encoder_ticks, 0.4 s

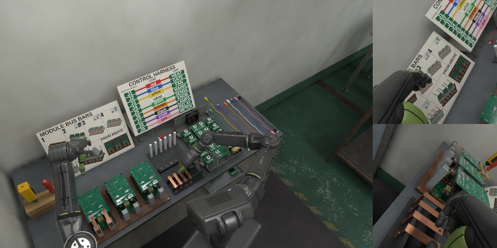R joints 61 84 -74 112 119 -53 -62, 373 -293 79, 3 9 -100, 27 96 9, 13, tips 18 28 106, 17 67 108, 7 44 74, -10 41 66, -22 39 59. L joints 116 18 -93 51 113 -73 -11, 618 74 381, -1 0 -100, -70 72 0, 96, tips 15 22 118, 21 -115 119, 4 -115 120, -13 -116 116, -28 -113 96. Torso joints 403. Base. Camera -29 294 1339, 37 -51 -78, -77 -64 5
2745,3004,1206,3325,3404,1446,1345,13,18,28,106,17,67,108,7,44,74,-10,41,66,-22,39,59,3367,2258,990,2624,3339,1215,1923,96,15,22,118,21,-115,119,4,-115,120,-13,-116,116,-28,-113,96,403,0,0,2048

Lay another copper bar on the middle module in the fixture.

2742,3005,1204,3327,3401,1449,1345,13,18,28,106,18,68,108,7,44,75,-10,41,66,-22,39,59,3367,2258,990,2625,3339,1215,1923,96,15,22,118,20,-115,119,4,-115,121,-13,-116,116,-28,-113,96,403,0,0,2048
